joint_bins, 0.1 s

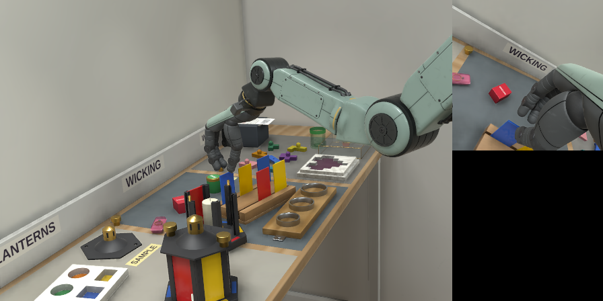R joints -2 38 68 7 -66 -10, 829 66 126, 6 2 -100, 98 20 6, 15, tips 19 39 148, 31 74 150, 8 73 150, -14 49 80. Torso joints 694. Base. Camera -261 787 562, 80 -53 -29, -57 -82 -8

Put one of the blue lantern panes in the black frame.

128 128 126 128 131 128 35 128 128 128 128 128 128 128 128 128 128 128 128 128 128 128 128
